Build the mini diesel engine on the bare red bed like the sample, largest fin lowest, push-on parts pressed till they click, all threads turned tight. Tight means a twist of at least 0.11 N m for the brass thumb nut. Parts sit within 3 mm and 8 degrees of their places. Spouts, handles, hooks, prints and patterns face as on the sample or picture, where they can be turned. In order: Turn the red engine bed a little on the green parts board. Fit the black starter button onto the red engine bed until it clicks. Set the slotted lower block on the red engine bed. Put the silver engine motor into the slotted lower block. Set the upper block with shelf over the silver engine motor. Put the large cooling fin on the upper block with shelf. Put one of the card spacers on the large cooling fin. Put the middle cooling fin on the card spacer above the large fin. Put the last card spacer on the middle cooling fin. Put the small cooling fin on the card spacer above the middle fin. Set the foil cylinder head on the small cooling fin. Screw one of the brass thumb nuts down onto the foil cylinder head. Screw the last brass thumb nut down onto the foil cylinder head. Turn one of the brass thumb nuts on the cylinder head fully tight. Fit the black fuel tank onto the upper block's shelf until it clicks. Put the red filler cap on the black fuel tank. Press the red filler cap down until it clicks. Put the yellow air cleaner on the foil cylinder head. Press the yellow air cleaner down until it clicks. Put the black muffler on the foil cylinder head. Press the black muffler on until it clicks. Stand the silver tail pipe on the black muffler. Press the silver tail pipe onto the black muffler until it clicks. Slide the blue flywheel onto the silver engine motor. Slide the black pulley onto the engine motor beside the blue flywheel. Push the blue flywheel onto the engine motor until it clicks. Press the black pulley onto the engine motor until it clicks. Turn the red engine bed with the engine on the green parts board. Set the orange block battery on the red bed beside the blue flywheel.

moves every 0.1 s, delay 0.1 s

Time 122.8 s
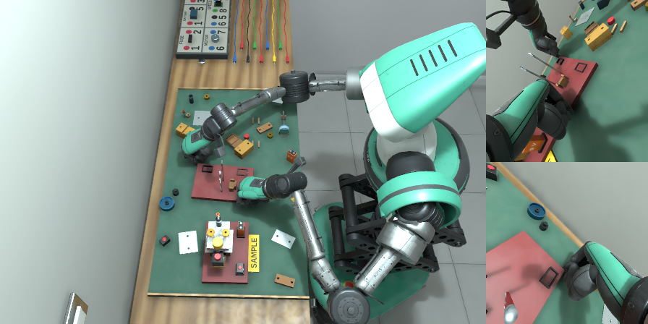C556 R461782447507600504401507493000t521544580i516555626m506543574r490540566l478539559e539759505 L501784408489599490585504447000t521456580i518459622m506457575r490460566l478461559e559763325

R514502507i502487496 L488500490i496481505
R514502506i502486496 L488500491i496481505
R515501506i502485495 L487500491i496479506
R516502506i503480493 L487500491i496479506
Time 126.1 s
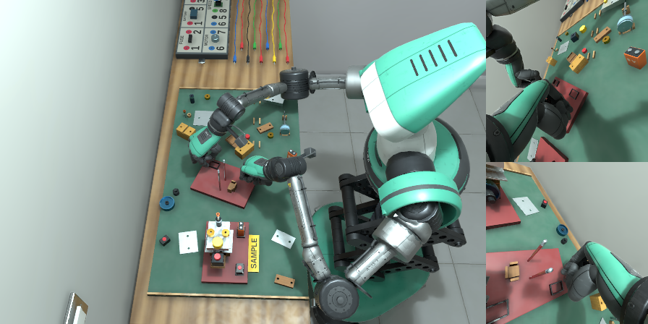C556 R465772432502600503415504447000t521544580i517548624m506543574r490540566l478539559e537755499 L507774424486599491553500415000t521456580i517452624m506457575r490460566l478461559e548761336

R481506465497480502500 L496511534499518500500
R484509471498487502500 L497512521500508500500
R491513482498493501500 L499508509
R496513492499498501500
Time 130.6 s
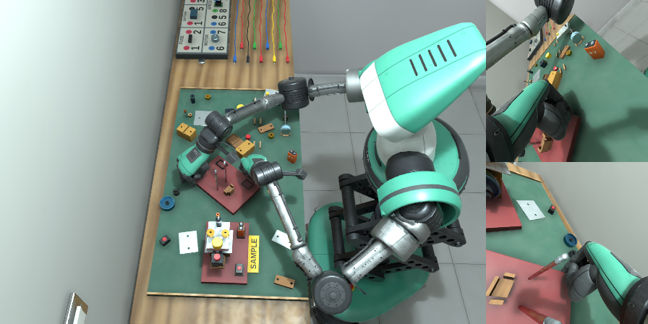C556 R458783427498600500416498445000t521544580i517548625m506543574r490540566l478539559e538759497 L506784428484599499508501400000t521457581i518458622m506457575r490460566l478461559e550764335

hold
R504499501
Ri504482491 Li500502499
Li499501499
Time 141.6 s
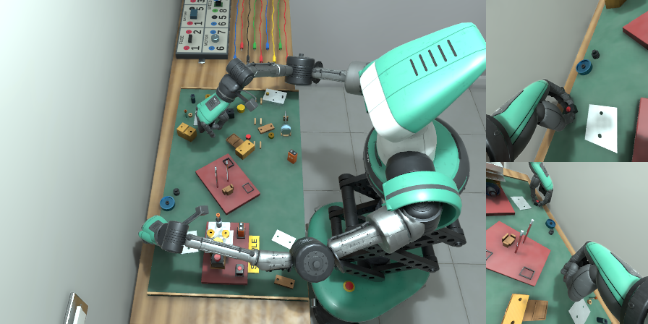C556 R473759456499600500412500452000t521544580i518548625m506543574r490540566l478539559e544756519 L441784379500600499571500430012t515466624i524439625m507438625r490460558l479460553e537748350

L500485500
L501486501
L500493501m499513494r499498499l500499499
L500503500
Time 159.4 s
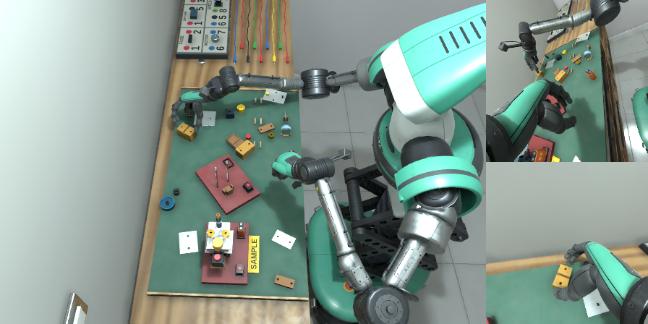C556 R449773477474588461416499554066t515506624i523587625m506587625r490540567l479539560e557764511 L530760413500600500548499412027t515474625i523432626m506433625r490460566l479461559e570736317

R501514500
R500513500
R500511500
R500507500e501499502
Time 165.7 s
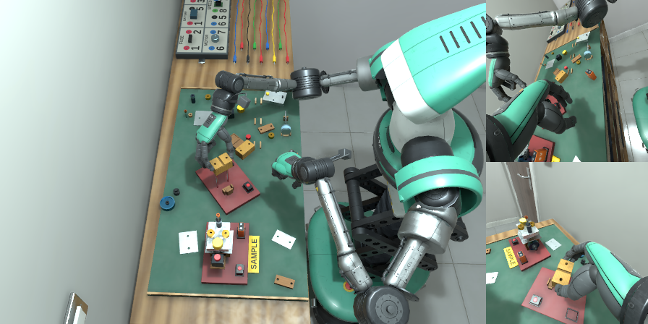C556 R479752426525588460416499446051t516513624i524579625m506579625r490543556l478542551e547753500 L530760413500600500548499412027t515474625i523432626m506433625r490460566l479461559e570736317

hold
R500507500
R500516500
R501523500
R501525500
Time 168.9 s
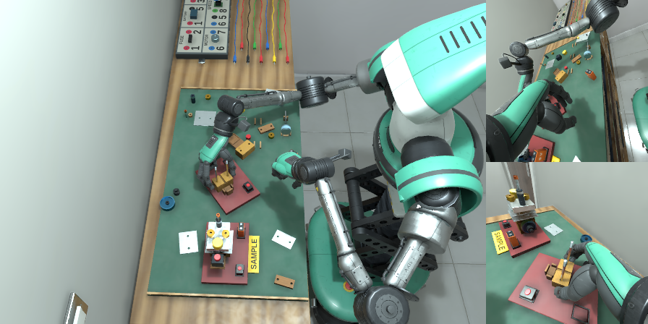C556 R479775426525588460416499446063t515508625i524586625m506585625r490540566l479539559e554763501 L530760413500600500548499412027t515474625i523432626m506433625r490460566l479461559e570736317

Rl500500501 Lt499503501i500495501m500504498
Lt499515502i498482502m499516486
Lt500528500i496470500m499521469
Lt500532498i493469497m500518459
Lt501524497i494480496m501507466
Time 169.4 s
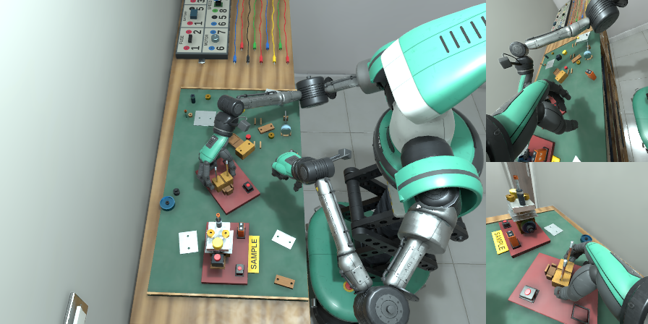C556 R479775426525588460416499446063t515508625i524586625m506585625r490540566l478539559e554763501 L530760413500600500548499412049t515494626i521409627m505453602r490460566l479461559e570736317

Lm501502484
Lt500504499m501501494
Li499498499m500500497
hold
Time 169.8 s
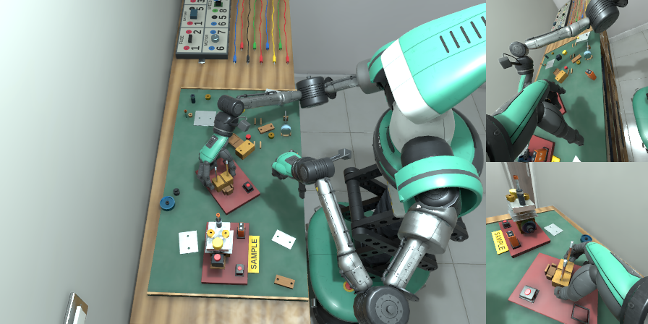C556 R479775426525588460416499446063t515508625i524586625m506585625r490540566l478539559e554763501 L530760413500600500548499412070t515512623i516397625m506457577r490460566l479461559e570736317

R500498500 L501500501t500498501i500503501
R500491501 L501500508500499500500t500492501i500508500m500500499
R500484502 L501501518500497499500t500488501i500511500
R499481511501500500500 L501503531501489498500t500487501i500510500
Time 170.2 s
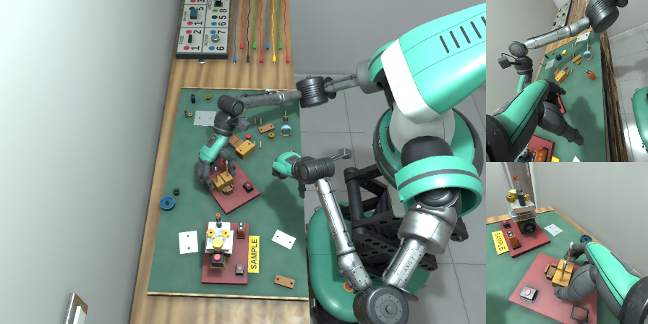C556 R479773426525588460416499446063t515508625i524586625m506585625r490540566l478539559e553762501 L531760415500600500549499413063t515508624i515404626m506456575r490460566l479461559e567737319

R498482523502501501500 L501505542502482497500i500510500
R497482538507502504500 L502505549504476497500i500512500e463507541
R496483548512502507500 L502504551504473497500t500497498i500511500e463505548
R496485555515502509500 L502505551505471497500t500492499i500504500e466507554
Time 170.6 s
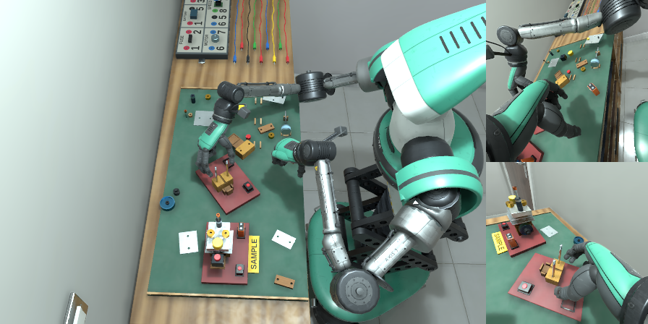C556 R478766437521592466415500447063t515508625i524586625m506585625r490540566l478539559e553758508 L531762433505600503570499429044t515496625i515418626m506456574r490460566l479461559e552740335

R496488557515502510500 L502505551505471497500t500490500i500504500e470507560
R495491558516503509500 L503507551506471497500t500489500e475506563
R495490558516503509500 L503507551506471498500t500488499i501516497m500500499r500500499
R495492553514502507500 L503509551506471498500t500501500i500501500m501500500r500500501e486498564
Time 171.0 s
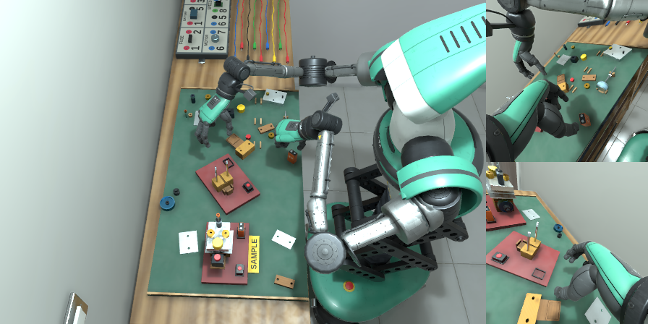C556 R475761461507599486413499451063t515508625i524586625m506585625r490540566l478539559e556754521 L532765454506599512593499463030t515485625i515424626m506456574r490460566l479461559e542742360

R496492546511502506500 L503509549505473499500t500499500m500500501r500500501e491491562
R497494534507501504500 L503512543504480500500i499493501m500500501r500500501e497493552
R498496522 L502515535503488500500e501501539
R499498510501500500500 L501516521r500500499
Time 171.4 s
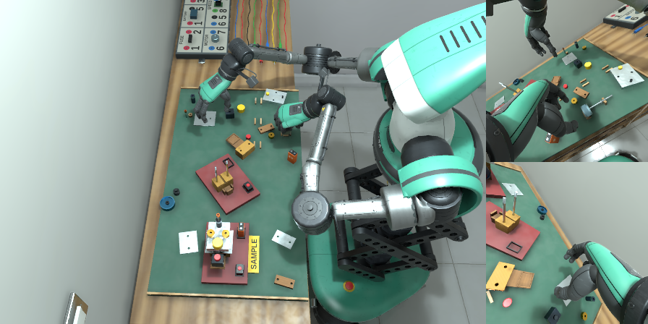C556 R474759479499600500412499452063t515508625i524586625m506585625r490540566l478539559e559751527 L533769473502598519600499495028t515483624i515424625m506457575r490460567l479461559e540740382

L500515508
L500510501
hold
R501500500
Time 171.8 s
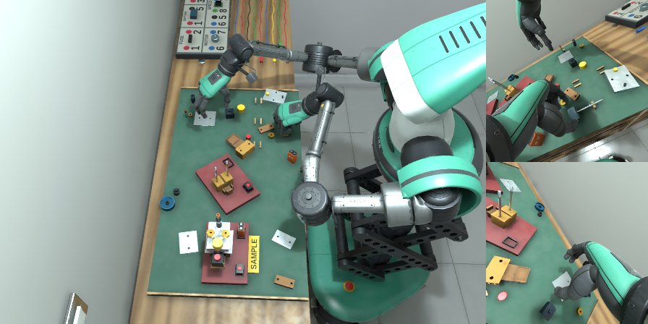C556 R473758481499600500412499452063t515508625i524586625m506585625r490540566l478539559e559751528 L533774477501598520600499497027t515482624i515424625m506457575r490460566l479461559e540742384

hold
hold
hold
L500504499
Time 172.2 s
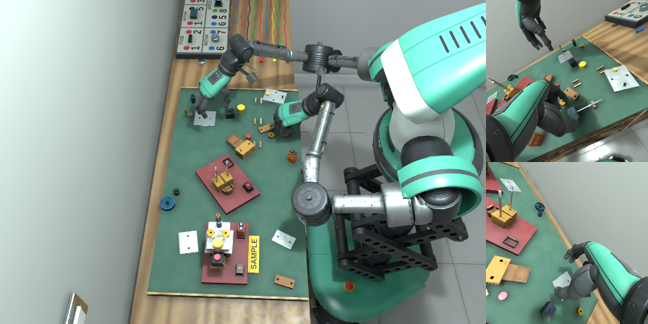C556 R473759481499600500412499452063t515508625i524586625m506585625r490540566l478539559e559751528 L533774477501598520600499497027t515482624i515424625m506457575r490460566l479461559e540742384

L499509499
L499513500
L499514500
L500512500
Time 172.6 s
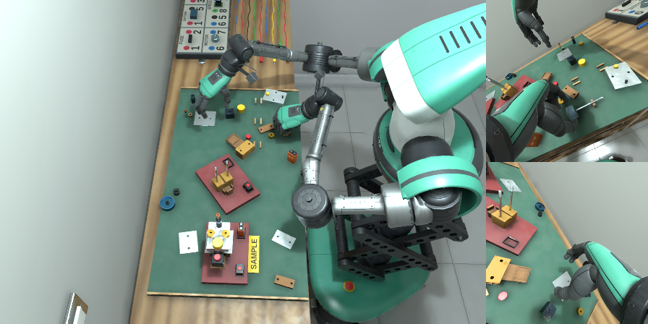C556 R473759481499600500412499452063t515508625i524586625m506585625r490540566l478539559e559751528 L532779477501598520600499497027t515482624i515424625m506457575r490460566l479461559e541745383

L500510500
L500506500
hold
hold
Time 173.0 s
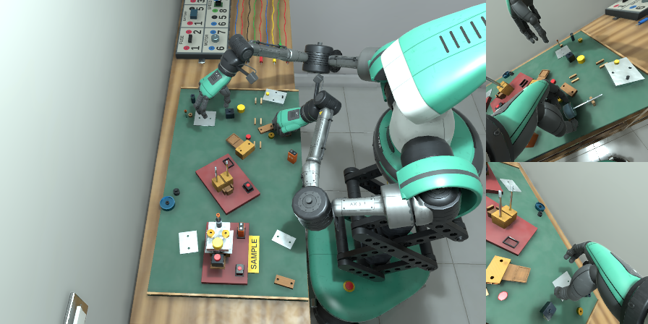C556 R473759481499600500412499452063t515508625i524586625m506585625r490540566l478539559e559751528 L532782477501598520600499497027t515482624i515424625m506457575r490460566l479461559e541746383

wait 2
Lt499497500i500503500
Lt499495500i500505500
L501500500t500495500i500505500
Lt500496500i500505500
Lt500496500i500505500
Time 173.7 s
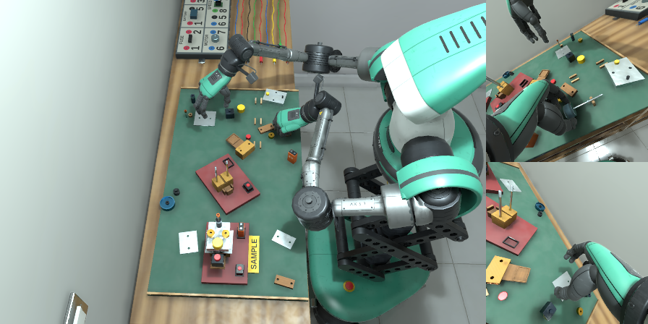C556 R473759481499600500412499452063t515508625i524586625m506585625r490540566l478539559e559751528 L532782477501598520600499497019t515477624i515429625m506457575r490460566l479461559e541746383

Lt500496500i500505500
Lt500496500i500505500
Lt500497499i500504499m500500499
Lt501492498i501509498m500500497r500500498l500499498
Lt501486496i502514496r500500497
Lm500500497r500500497l501500497
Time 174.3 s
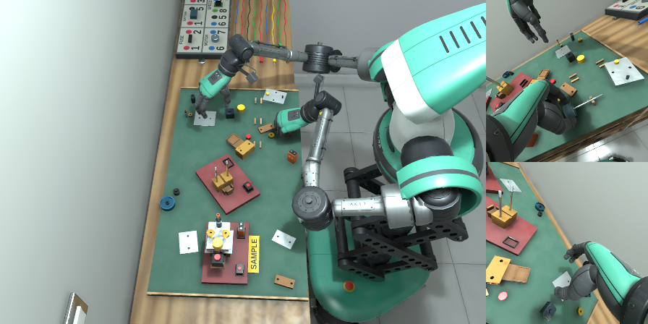C556 R473759481499600500412499452063t515508625i524586625m506585625r490540566l478539559e559751528 L532782477501598520600499497015t515475624i515433625m506456572r490460564l479461558e541746383

Lt501485497i502515496m500500497r500500497l501500498
Lm500500497r500500497l501499498
Lm500500497r500500497l500500498
Lm500500497r500500497l500500498
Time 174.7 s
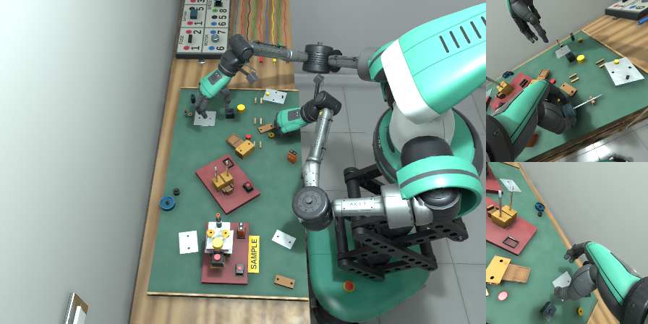C556 R473759481499600500412499452063t515508625i524586625m506585625r490540566l478539559e559751528 L532782477501598520600499497015t515474624i515433625m507456569r490460561l479460555e541746383

L500499500
L500494500m500500497r500499497l500499498
L500486500
L500475499m500500497l500499498e496487503
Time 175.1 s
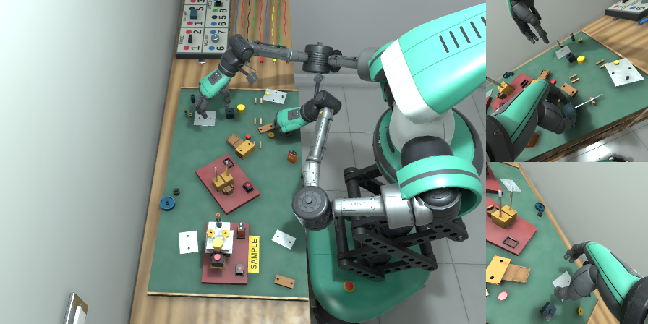C556 R473759481499600500412499452063t515508625i524586625m506585625r490540566l478539559e559751528 L532780477501598521600499497015t515474624i515433625m507456565r490459558l479460552e541745383

L499466497499499500500
L495458493500498500500m500499498r499499499l500499499e493474499
L490456487500497500500e491460491
L484457479500494500500e491448482
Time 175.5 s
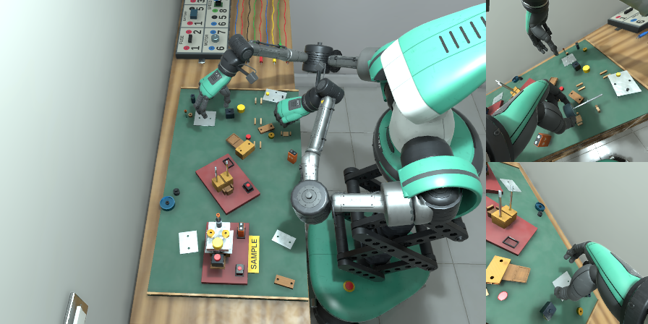C556 R473759481499600500412499452063t515508625i524586625m506585625r490540566l478539559e559751528 L530764474501598520600499499015t515474624i515433625m507455563r490459557l478459551e538734382

L479460472500490500500r500498499e495444477
L473464465500487500500e500445469
L468468459500486500500e504457467
L464473454499485500500e505477467
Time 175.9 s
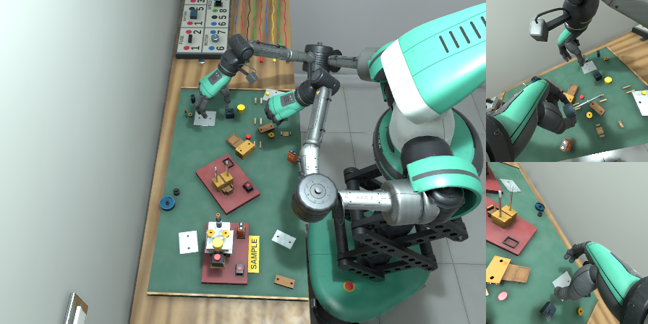C556 R473759481499600500412499452063t515508625i524586625m506585625r490540566l478539559e559751528 L519749461497598520599500516015t515474624i515433625m507455563r490457556l478458551e538713370

L462479452499484500500e506489467
L460484450500484500500
L460488450500485500500
L462495451500485500500
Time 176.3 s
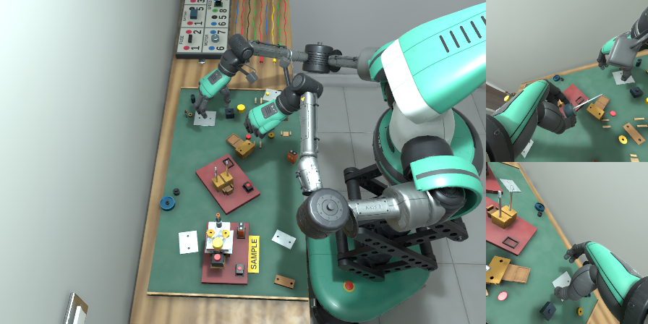C556 R473759481499600500412499452063t515508625i524586625m506585625r490540566l478539559e559751528 L503742440493598519593499537015t515474624i515433625m507455563r490457556l478458551e540711357

L464501454499486500500
L468509460499488500500
L473516467499490500500e505505485
L479525474500493501500
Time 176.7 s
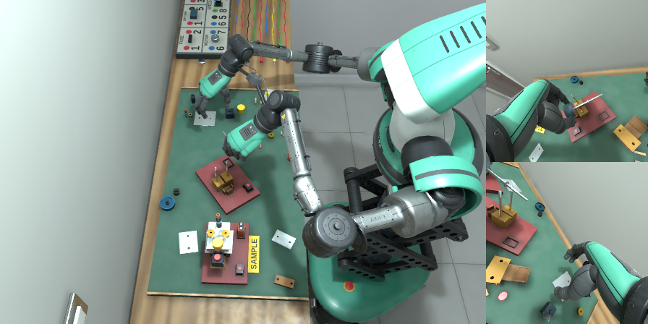C556 R473759481499600500412499452063t515508625i524586625m506585625r490540566l478539559e559751528 L490746423490598517585499553015t515474624i515433625m507455563r490457556l478458551e543713349

L485532481500496501500
L491540489
L496542495
L499536498e501514497
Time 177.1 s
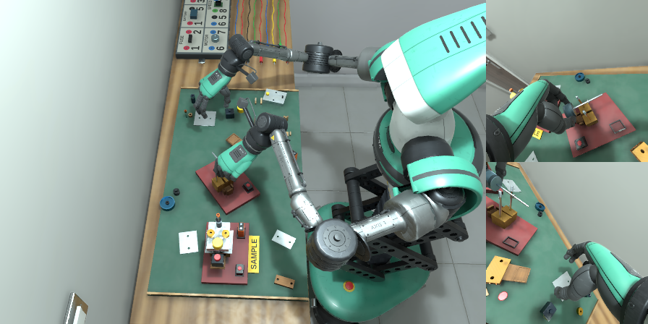C556 R473759481499600500412499452063t515508625i524586625m506585625r490540566l478539559e559751528 L485761418489598517583500556015t515474625i515433625m507455563r490457556l478458551e544720345

L500525500e501508498
L500512500
hold
R500500500 L501500500
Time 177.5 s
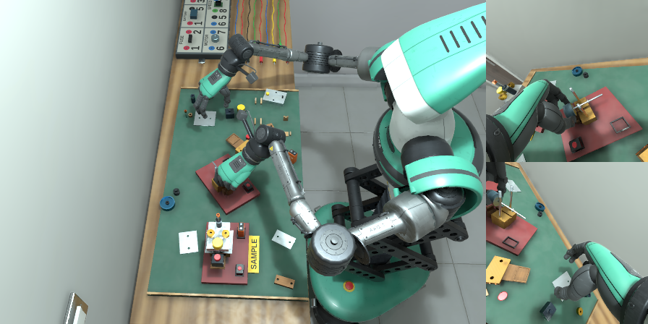C556 R473759481499600500412499452063t515508625i524586625m506585625r490540566l478539559e559751528 L485768418489598517583500556015t515474625i515433625m507455563r490457556l478458551e544722345

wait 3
L500501500
L500503500
L501505500
L501505501501500500500
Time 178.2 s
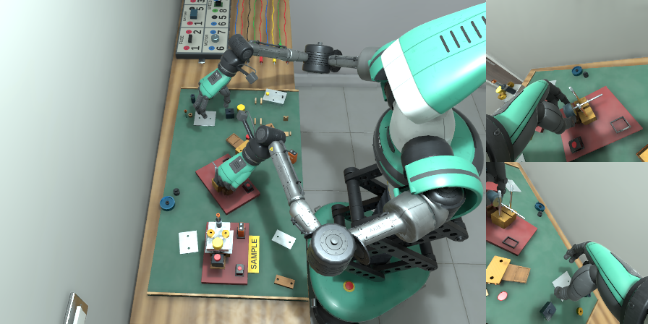C556 R473759481499600500412499452063t515508625i524586625m506585625r490540566l478539559e559751528 L485769418489598517583500556015t515474625i515433625m507455563r490457556l478458551e544723345

L501505500
L500505500
L500505500
L500506500
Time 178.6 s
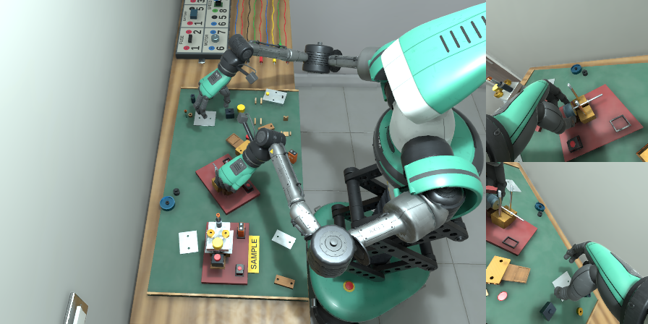C556 R473759481499600500412499452063t515508625i524586625m506585625r490540566l478539559e559751528 L485771418489598517583499556015t515474625i515433625m507455563r490457556l478458551e544724344

L500506500
L500506500
L501505500
L501505500
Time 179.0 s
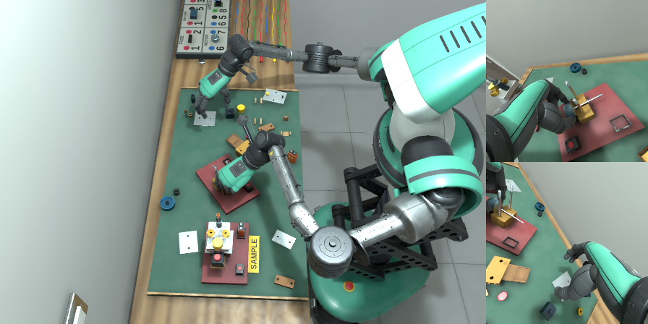C556 R473759481499600500412499452063t515508625i524586625m506585625r490540566l478539559e559751528 L485774418489598517583499556015t515474625i515433625m507455563r490457556l478458551e544726344

L500505500
hold
hold
Lt500487497i502512497
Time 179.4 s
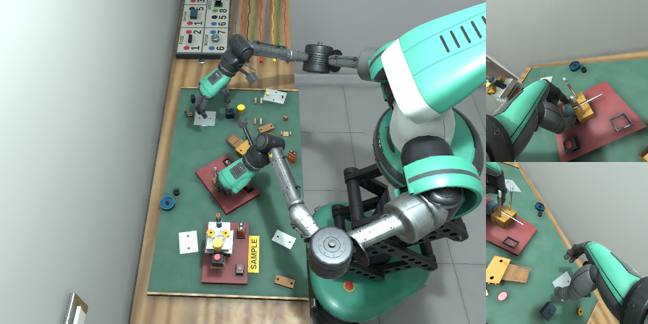C556 R473759481499600500412499452063t515508625i524586625m506585625r490540566l478539559e559751528 L485775418489598517583499556015t515474624i515433625m507455563r490457556l478458551e544726345

Lt500495499i501505499
Lt500501500i500499500
Lt500501500
Lt500502500i500499500
Lt500502500i500498500
Lt500504500i500496500m500500501
Lt500504500i500495500m500501505r500501502l501502503
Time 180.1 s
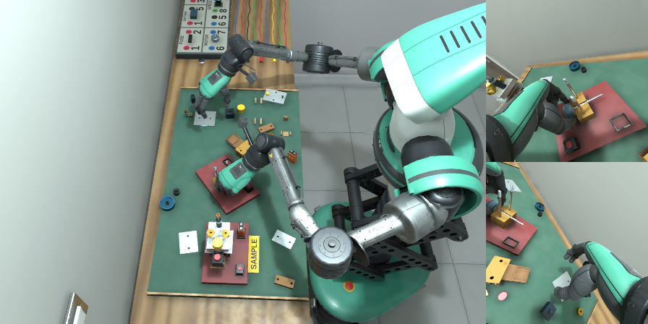C556 R473759481499600500412499452063t515508625i524586625m506585625r490540566l478539559e559751528 L485775418489598517583499556020t515477625i515430626m507455563r490457556l478458551e544726345

Lm500501506r500502506l501502505
Lm500500506r500501504l500501504
Lm500500506r500501506l500501502
Lm500500505r500501505l500500502
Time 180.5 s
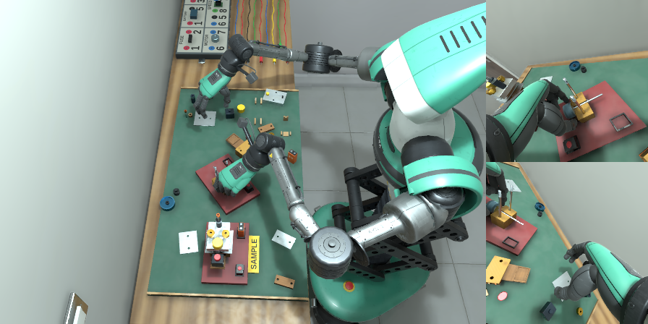C556 R473759481499600500412499452063t515508625i524586625m506585625r490540566l478539559e559751528 L485775418489598517583499556025t515481625i515426626m507456569r490459561l478460555e544726345

hold
Lm500500502
Lr500500501l500500502
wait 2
L501492500l501500501
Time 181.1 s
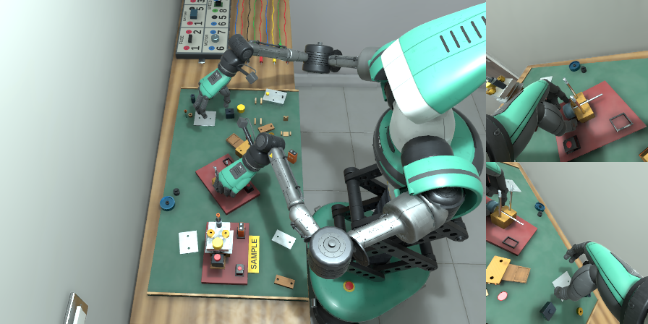C556 R473759481499600500412499452063t515508625i524586625m506585625r490540566l478539559e559751528 L485775418489598517583499556025t515481625i515426626m507456574r490460566l478461559e544726345

L501485500
L500478500
L500479500e499488501
hold
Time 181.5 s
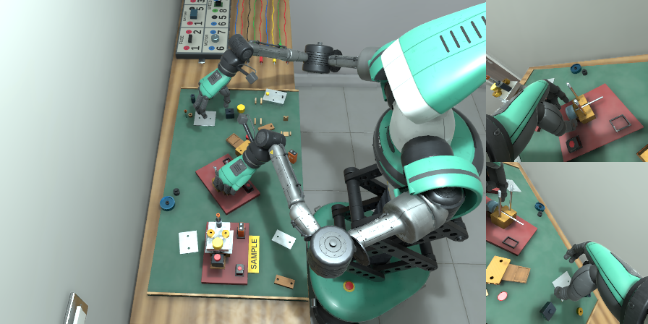C556 R473759481499600500412499452063t515508625i524586625m506585625r490540566l478539559e559751528 L485769418489598518583499556025t515481625i515426626m507456574r490460566l479461559e544723344

L500498500
hold
hold
hold
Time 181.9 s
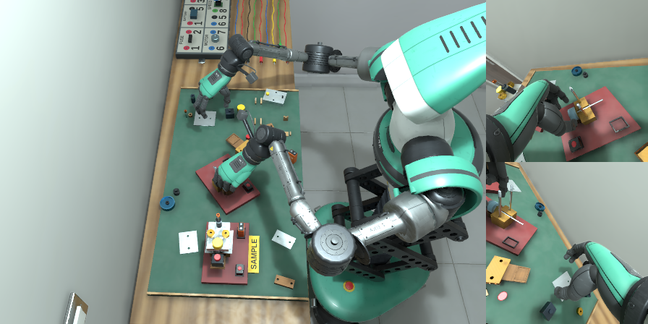C556 R473759481499600500412499452063t515508625i524586625m506585625r490540566l478539559e559751528 L485768418489598517583499556025t515481625i515426626m507456574r490460566l479461559e544722345

hold
Lt500503501i501496501m499500505
Lt500512502i503485502m498495523
Lt500523500i503476500m498475542
Lt501526498i505477498m501451543
Lt501520497i503484497m503450528
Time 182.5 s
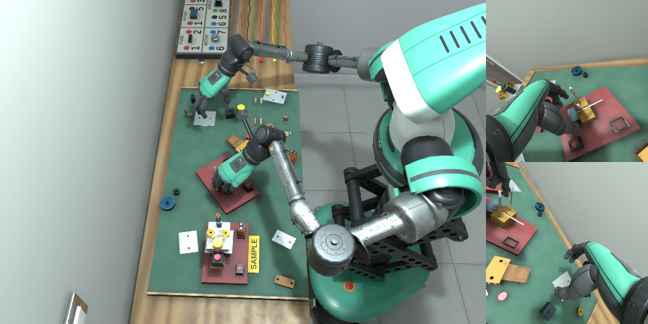C556 R473759481499600500412499452063t515508625i524586625m506585625r490540566l478539559e559751528 L485768418489598517583499556057t514497626i519406627m506444609r490460566l479461559e544722345

Li505492498m501464508
Li503497499m500480500
hold
L501499500t500498501i500503501m500504500
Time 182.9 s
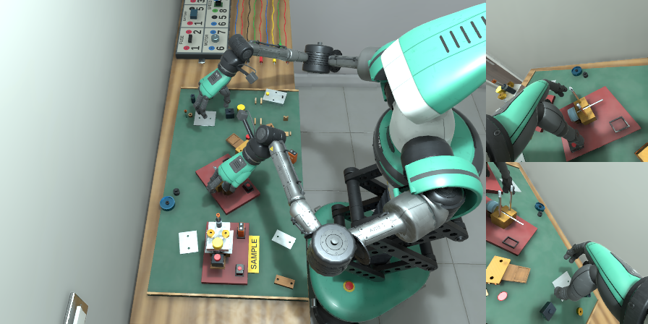C556 R473759481499600500412499452063t515508625i524586625m506585625r490540566l478539559e559751528 L485768418489598517583499556096t515512623i523395625m506397625r490460566l479461559e544722345

L506493499t500492501i500508500m500513500
L512484499500501500500t499487501i500511500
L518474500499506500500t500487501i501510499m500510500
L522469501499513499500i501503499
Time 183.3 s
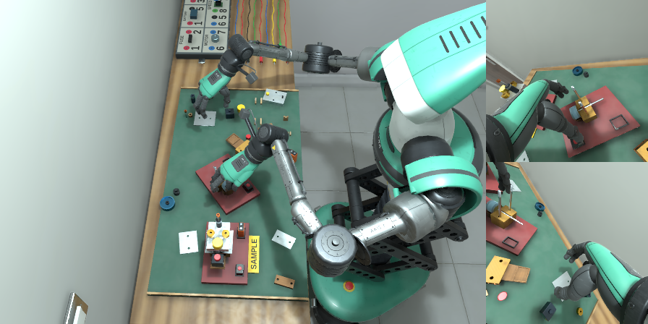C556 R473759481499600500412499452063t515508625i524586625m506585625r490540566l478539559e559751528 L488764418489598518584499555082t515504624i523407625m506408625r490460566l479461559e545720343

L521472502499521499500t500496499i500505500m500504500
L516478502498527499500t500497498
L513483503498530499500t500502500i500505501m500503500e513492481
L513485505498531499500t500496500i500505500m500504499r500500498l500500499
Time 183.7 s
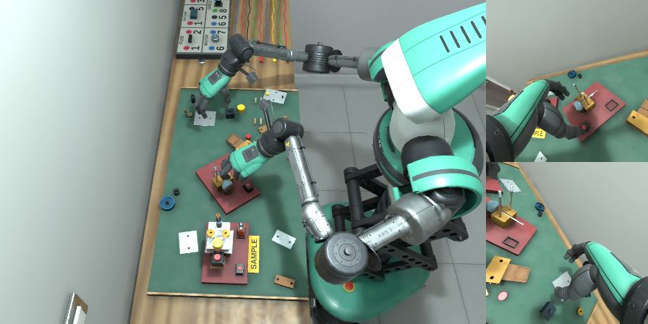C556 R473759481499600500412499452063t515508625i524586625m506585625r490540566l478539559e559751528 L496753419496598517597499526068t515495625i524412625m506412625r490460566l479461559e550717335

L514486507498532500500t499500500i500501500m500501500r500501500l500500501
L514488508498532500500t500493500i500502500m500501500r500500499l500501500
L513492511498531500500t500500499i500497500m500497501r500500501l500500501
L512496514498531500500i500498500
